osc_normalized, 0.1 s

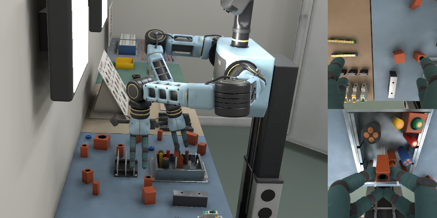R 236 12 998, -26 0 -96, 1 -100 0, 13, tips 19 -14 130, 19 16 131, -19 6 127, -19 -5 127. L 410 295 1101, 0 0 -100, 0 -100 0, 112, tips 19 66 131, 19 -66 131, -19 -66 131, -19 66 131. Base. Camera 436 1490 1722, -8 -93 -36, -100 6 6

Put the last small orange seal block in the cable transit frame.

[-0.001, 0.000, -0.015, 0.000, 0.000, 0.000, 0.99, 0.000, -0.009, 0.006, 0.000, 0.000, 0.000, 0.000, 0.000, 0.000, 0.000, 0.000, 0.000, 0.000, 0.000, 0.000, 0.000, 0.000, 0.000, -1.00, 0.000, 0.000, 0.000, 0.000, 0.000, 0.000, 0.000, 0.000, 0.000, 0.000, 0.000, 0.000, 0.000, 0.000, 0.000]
